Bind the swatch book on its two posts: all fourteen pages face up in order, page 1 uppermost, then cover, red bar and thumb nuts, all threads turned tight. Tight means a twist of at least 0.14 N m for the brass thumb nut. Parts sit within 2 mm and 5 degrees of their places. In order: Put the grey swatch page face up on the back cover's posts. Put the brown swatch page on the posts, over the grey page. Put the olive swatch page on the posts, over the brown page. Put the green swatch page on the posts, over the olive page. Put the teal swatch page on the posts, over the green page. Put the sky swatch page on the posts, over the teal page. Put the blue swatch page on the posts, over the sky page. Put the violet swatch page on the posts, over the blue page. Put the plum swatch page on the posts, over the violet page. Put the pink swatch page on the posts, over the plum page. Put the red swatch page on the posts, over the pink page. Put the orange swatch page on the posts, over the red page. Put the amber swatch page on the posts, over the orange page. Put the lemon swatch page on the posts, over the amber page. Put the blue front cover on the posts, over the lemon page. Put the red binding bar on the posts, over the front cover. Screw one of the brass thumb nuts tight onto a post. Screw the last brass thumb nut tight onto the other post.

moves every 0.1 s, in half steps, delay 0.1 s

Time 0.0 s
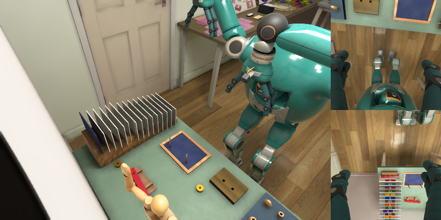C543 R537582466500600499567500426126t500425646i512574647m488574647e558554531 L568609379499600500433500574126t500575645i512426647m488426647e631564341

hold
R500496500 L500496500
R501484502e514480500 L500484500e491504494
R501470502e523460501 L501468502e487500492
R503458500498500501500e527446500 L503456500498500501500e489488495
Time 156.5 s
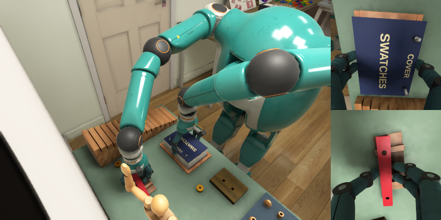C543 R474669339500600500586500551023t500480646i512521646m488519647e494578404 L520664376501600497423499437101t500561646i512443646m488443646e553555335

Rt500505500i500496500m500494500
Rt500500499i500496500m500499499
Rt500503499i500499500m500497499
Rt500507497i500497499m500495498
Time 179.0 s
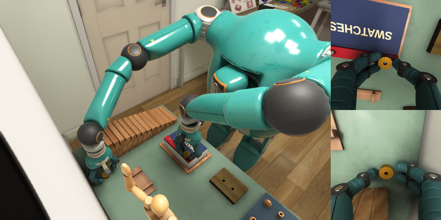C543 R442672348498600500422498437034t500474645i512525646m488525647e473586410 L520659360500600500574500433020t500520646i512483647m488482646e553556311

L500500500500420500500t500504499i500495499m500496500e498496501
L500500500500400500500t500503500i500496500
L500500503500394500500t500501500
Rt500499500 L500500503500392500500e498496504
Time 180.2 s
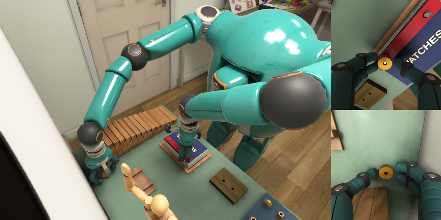C543 R442672348498600500422498437034t500474645i512525647m488525647e473586410 L519659361500600500506500600029t500524645i512478647m488478646e552554313

L497500500500392500500
L499500498499394498500
Ri500501500 L499500498499392498500e497492507
L499500498500392500500
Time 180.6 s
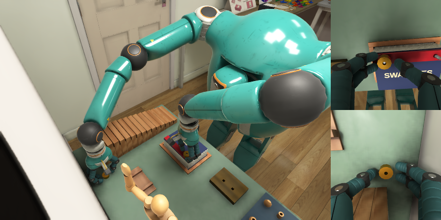C543 R442672348498600500422498437034t500474645i512525647m488525647e473586410 L519658361500600500432500574029t500524645i512478647m488478646e552553314

L499500498500392500500
L498500497500392500500e497490507
L498500497498392501500
L499500498499392498500
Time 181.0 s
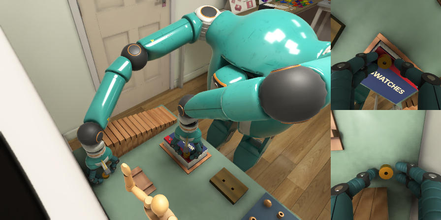C543 R442672348498600500422498437034t500474645i512525646m488525647e473586410 L518658360500600500400500501029t500524645i512478647m488478646e552551315

L502500499500392500500
L500500497500416500500
L499500498500460500500
hold
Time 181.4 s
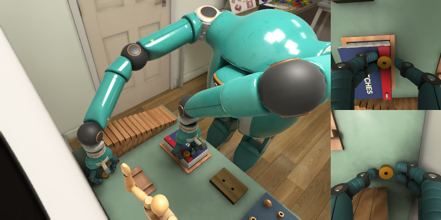C543 R442672348498600500422498437034t500474645i512525646m488525647e473586410 L519658360500600500421500439029t500524645i512478647m488478646e552550316

L500500500
L500500500500500500500
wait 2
Lt500495500i500505500m500504500
L502500499500502500500
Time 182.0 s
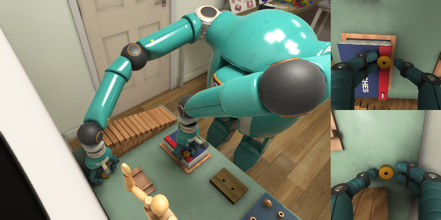C543 R442672348498600500422498437034t500474645i512525646m488525647e473586410 L519658360500600500422500438027t500523645i512478647m488479646e552550316

Rt500500501 L502500499500506500500t500495500i500505500
L500500500500514500500t500495500i500505500m500504500
L498502501500532500500t500495500i500501500m500499500e498500504
L498502501500550500500t500498499i500502499m500501500
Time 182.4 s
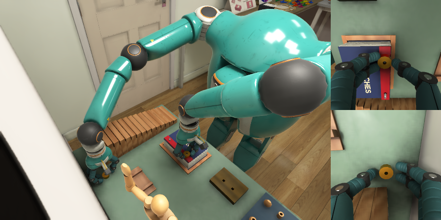C543 R442672348498600500422498437034t500474646i512525647m488525647e473586410 L519658360500600500417500444019t500518646i512482647m488482646e552550316

Ri500499500 L498500501500574500500t500495498i500505498m500503499
L500500503502594499500t500492496i500508497m500508498
L500500503500604500500t500491496i500508497e499508496
Rt500499500 L500500503500606500500t500491497i500509498m500507498
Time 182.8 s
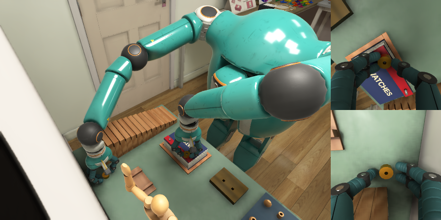C543 R442672348498600501422499437033t500474646i512525647m488525647e473586410 L519658360500600500401500511017t500517645i512483646m488483646e552551315

L501500504500606500500t500491497
L501500504502606499500i500508498e502504499
L502500503502606499500
Ri500501500 L502500503501606502500
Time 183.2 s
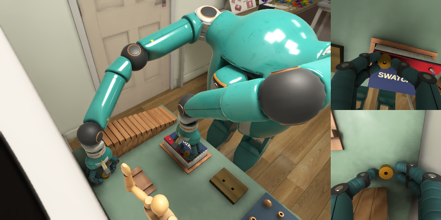C543 R442672348498600500422498437034t500474646i512524647m488525647e473586410 L519658361500600500438500578017t500517645i512483647m488483646e552553314

L502500503501606502500e501504494
L504500502500606500500
Rt500499500 L503500500502604499500
L502500499502604499500e502502496
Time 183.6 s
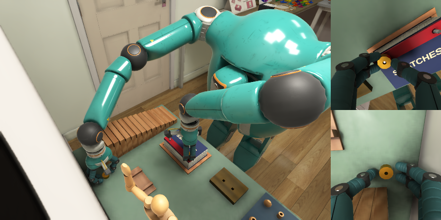C543 R442672348498600500422499437034t500474645i512525646m488525647e473586410 L520658361500600500503500600017t500517645i512483647m488483646e552554313

L502500499500606500500
L503500498500606500500
L503500498502604499500e504502495
L502500496502606499500
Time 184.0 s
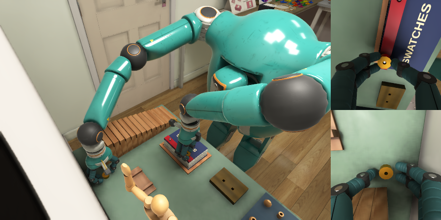C543 R442672348498600500422498437034t500474645i512525646m488525647e473586410 L520658361500600500579500561017t500517645i512483647m488483646e553555312

L502500496500606500500
L500500497500606500500e503500498
Rt500499501i500501501 L499502496502606499500
L499502496502606499500e503500498
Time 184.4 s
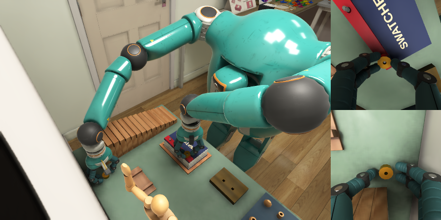C543 R442672348498600500422498437034t500474645i512525646m488525647e473586410 L520658361500600500600500496017t500517645i512483647m488483646e553555311

L499500496501604502500
L498500497500598500500
L498500497500562500500
hold
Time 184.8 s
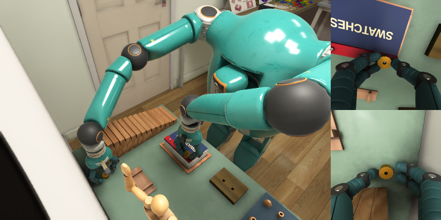C543 R442672348498600500422498437034t500474646i512525647m488525647e473586410 L520659360500600500572500431017t500517645i512483647m488483646e554556311

hold
hold
Ri500501500 Lt500496499i500504499m500503499
L499500498500494500500t500499500i500501500m500501500
L498500501500482500500t500502500i500498500m500498500
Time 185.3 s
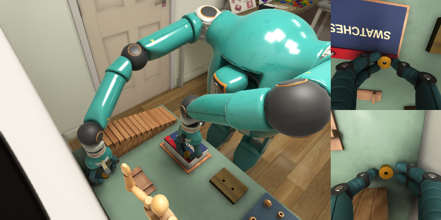C543 R442672348498600500422498437034t500474646i512525647m488525647e473586410 L520659360500600500571500429018t500518646i512483647m488482646e554556310

L498502501500466500500t500503500i500497500m500497500
L498502501499438498500t500504500i500496500m500496500e495494506
L501500502499412498500i500496500
L500500503500400500500t500503500
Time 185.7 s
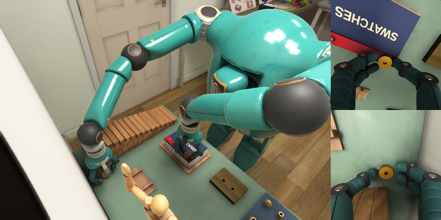C543 R442672348498600500422498437034t500474645i512525647m488525647e473586410 L520659360500600500591500458024t500521646i512480647m488479647e554556311

L500500503500398500500
L501500502500398500500e498494504
L500500500500398500500
L498500501500398500500
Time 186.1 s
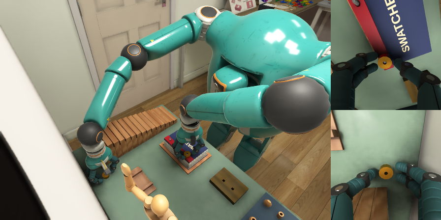C543 R442672348498600500422498437034t500474646i512525647m488525647e473586410 L520659361500600500595500532028t500523646i512478647m488478647e553555312

L498500501500398500500
L498500501499398498500e496494508
L498500501499398498500
L497500500498398501500
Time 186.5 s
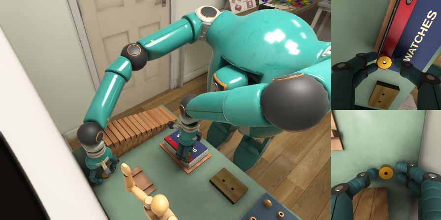C543 R442672348498600500422498437034t500474646i512525647m488525647e473586410 L520659361500600500546500589028t500523646i512477647m488478647e553554312

L497502500498398501500
L497500500500398500500e496494505
L497500500500398500500
L499500498500398500500
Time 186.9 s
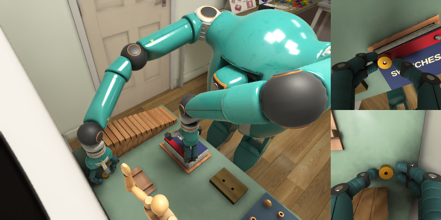C543 R442672348498600500422498437034t500474646i512525647m488525647e473586410 L519659361500600500471500596028t500523646i512477647m488478647e552553313

L499500498500398500500
Ri500500499 L499500498499398498500e497494507
Ri500500499 L499500498499398498500
Ri500499500 L497500500500398500500
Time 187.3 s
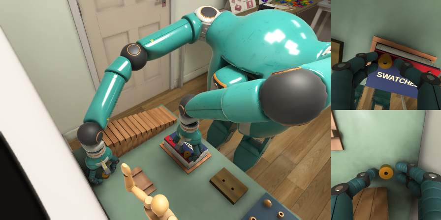C543 R442672348498600500422498437034t500474646i512525646m488525647e473586410 L519658361500600500413500549028t500523646i512477647m488478647e552552314

Ri500500501 L499502498500400500500
L500502497500398500500e497490510
L499500498500398500500
L500500500499398498500
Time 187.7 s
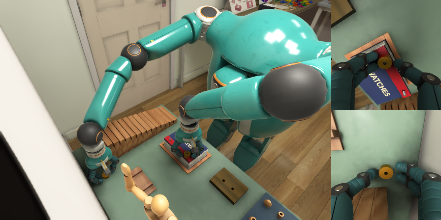C543 R442672348498600500422498437034t500474646i512525647m488525647e473586410 L519659360500600500406500466028t500523646i512477647m488478647e552550315

L502502499499406498500
L500500497500442500500
L499500498500478500500
hold
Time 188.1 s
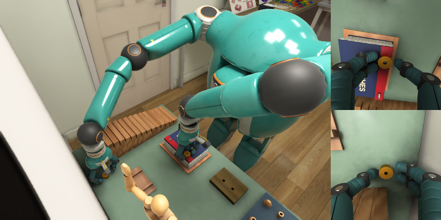C543 R442672348498600500422498437034t500474646i512525647m488525647e473586410 L519659360500600500431500428028t500523646i512477647m488478647e552550316

hold
L500500500500502500500t500495500i500506500m500504500
Lt500494500m500505500
L499500498500506500500i500506500m500505500
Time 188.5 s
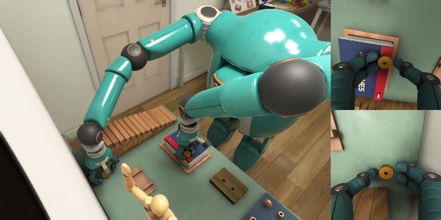C543 R442672348498600500422498437034t500474646i512525647m488525647e473586410 L519659360500600500430500428022t500520646i512481647m488480647e552550316

L497500500500516500500t500494500i500507499m500505500
L498500501500532500500t500500499i500502499m500502500
Ri500500499 L498500501500550500500t500496498i500505498m500503499
L498500501500576500500t500492497i500507497m500505498e500502497
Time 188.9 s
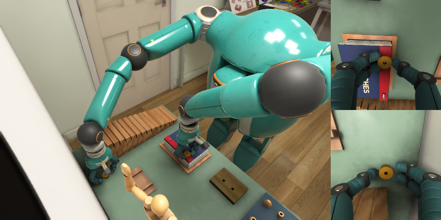C543 R442672348498600500422498437034t500474646i512525647m488525647e473586410 L519659360500600500419500442019t500519646i512482647m488483647e552550316

Rt500499500 L498500501500598500500t500489496i500510497m500507497
Ri500501500 L498500504500606500500
Ri500500501 L500500503503608500500i500510497e500506497
L500500503503610500500
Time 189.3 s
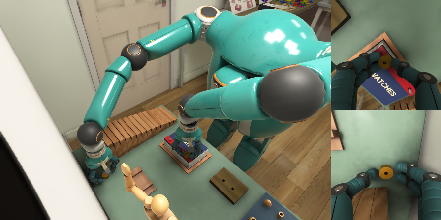C543 R442672348498600500422499437034t500474645i512525646m488525647e473586410 L519659361500600500402500520017t500517645i512483647m488484646e552552314

L501500504500610500500
L501500504500608500500
L502500503500608500500e502502499
Rt500499501 L504500502502608499500
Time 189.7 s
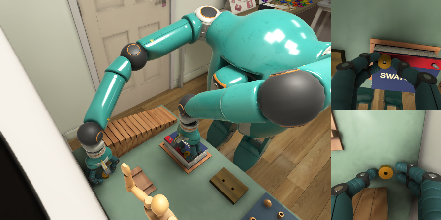C543 R442672348498600500422498437034t500473645i512525647m488525647e473586410 L519659361500600500439500579017t500517645i512483647m488484646e552553314

Ri500501500 L504500502502610499500
L503500500503610500500e502502496
L503500500501610502500
L503500500500608500500
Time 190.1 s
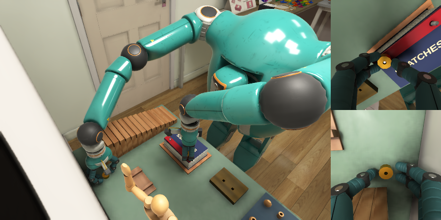C543 R442672348498600500422498437034t500474645i512525647m488525647e473586410 L520659361500600500517500599017t500517645i512483647m488483646e552554313

L503500500500608500500
L503500498502608499500e502500496
L503500498502608499500
L503500498500608500500
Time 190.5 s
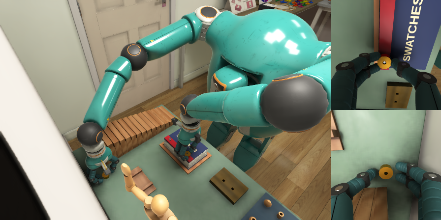C543 R442672348498600500422499437034t500474645i512525646m488525647e473586410 L520659361500600500588500547017t500517645i512483647m488483646e553555312

L502500496500610500500e503500498
L502500496502610499500
L500500497500608500500
L500500497500608500500e500500500
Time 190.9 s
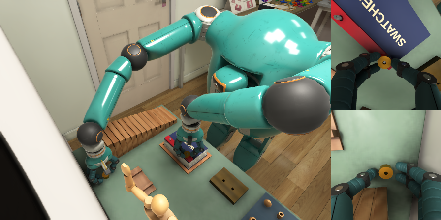C543 R442672348498600500422499437034t500474646i512525647m488525647e473586410 L520659360499600500595501468017t500517645i512483647m488483646e554556311

L500500497499602498500
L500500497499564498500
L500500497500524500500
hold
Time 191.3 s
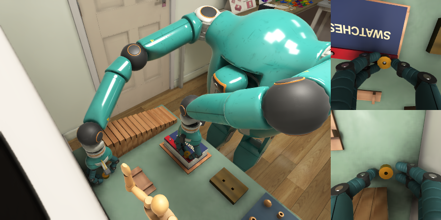C543 R442672348498600500422499437034t500474646i512525647m488525647e473586410 L520659360500600500568500427017t500517645i512483647m488483646e554556311

hold
L502500499499496498500t500493497i500508497m500505498
L502500499499492498500t500498499i500503499m500502499
L500500500500480500500t500501500i500499500m500499500
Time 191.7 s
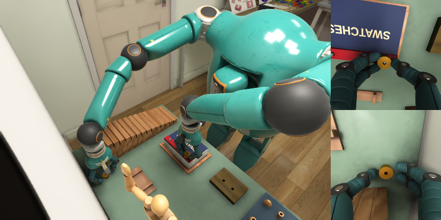C543 R442672348498600500422499437034t500474646i512525647m488525647e473586410 L520659360500600500570500428018t500517645i512482647m488483646e553556311

Rt500499500 L501500502500464500500t500502500i500498500m500498500
L501500502500434500500t500503500i500496500m500497500
L500500500500408500500t500504500i500495500m500496500e498494504
L500500500500396500500t500504500
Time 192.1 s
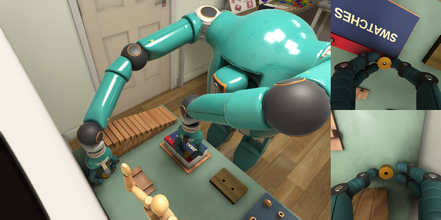C543 R442672348498600500422498437034t500474645i512525646m488525647e473586410 L521659360500600500591500458023t500520645i512480647m488480647e554556311

L500500503499394498500m500499500
L500500503499392498500
Rt500499501 L498500501500392500500t500501500i500500499e497494507
L498500501500392500500
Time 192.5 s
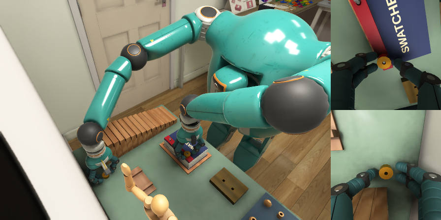C543 R442672348498600500422498437034t500474645i512525646m488525647e473586410 L521659361500600500593500536029t500523645i512477647m488478647e553555312

Ri500499500 L497500500498394501500
Ri500499500 L497502500498394501500
L497500500500392500500e498496504
L498500501500392500500
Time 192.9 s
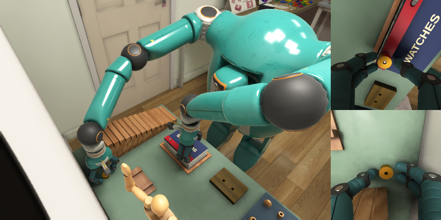C543 R442672348498600500422499437033t500474646i512525646m488525647e473586410 L520659361500600500539500592029t500523645i512477646m488478647e553554312

L497500500500394500500
Ri500501500 L497500500500394500500
L497500500499392498500e497492507
L497500500499394498500
